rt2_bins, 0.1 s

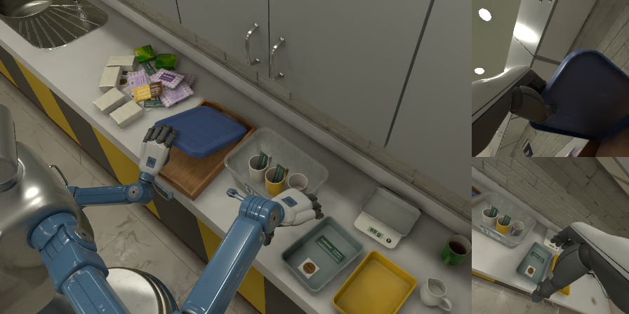R 598 -582 376, 0 0 -100, 100 0 0, 136, tips 21 -15 175, 30 148 177, 6 149 178, -18 150 173, -40 147 146. L 640 87 178, 86 49 -16, -25 11 -96, 0, tips 22 -57 174, 30 -77 177, 6 -78 174, -17 -82 171, -38 -86 154. Camera 114 -1012 1612, 35 47 -81, 74 -67 -7

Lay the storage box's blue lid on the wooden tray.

0 128 128 128 128 128 128 0 128 128 128 128 128 128 128 128 128 128 128 128 128 128 128 126 128 126 122 133 130 255 128 132 129 129 125 128 128 126 129 128 126 128 128 127 128
